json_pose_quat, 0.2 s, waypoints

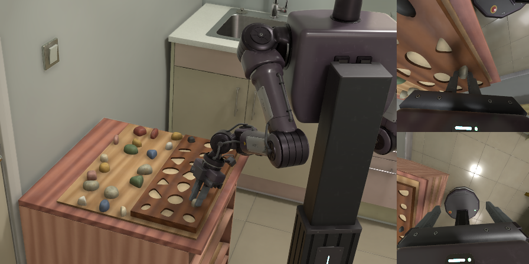R 373 -44 983, 0 0 -100, 0 -100 0, 110. L 63 368 852, -21 37 -91, -87 -49 0, 21. Base. Camera -1308 551 1915, 85 -11 -51, -10 -99 5
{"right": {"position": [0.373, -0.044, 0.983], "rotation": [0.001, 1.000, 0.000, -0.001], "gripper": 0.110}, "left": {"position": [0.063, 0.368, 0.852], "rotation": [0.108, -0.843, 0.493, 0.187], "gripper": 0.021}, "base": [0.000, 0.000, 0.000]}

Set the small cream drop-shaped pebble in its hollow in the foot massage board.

{"right": {"position": [0.372, -0.044, 0.983], "rotation": [0.000, 1.000, 0.000, -0.001]}, "left": {"rotation": [0.111, -0.839, 0.499, 0.185], "gripper": 0.029}, "base": [-0.001, 0.000, 0.000]}
